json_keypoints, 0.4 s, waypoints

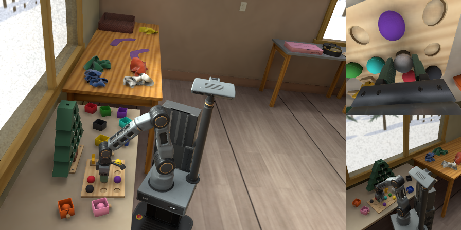R 243 -283 49, 1 0 -100, 93 38 0, 41. Base. Camera 1379 351 1261, -83 -22 -51, -32 94 13
{"arm": {"points": [242.6, -282.2, 168.6, 215.0, -294.4, 48.4, 271.7, -271.1, 48.7]}, "base": [0.0, 0.0, 0.000]}

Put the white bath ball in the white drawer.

{"arm": {"points": [210.4, -302.4, 234.3, 182.9, -313.5, 114.3, 237.3, -291.2, 114.2]}, "base": [0.1, 0.0, 0.000]}
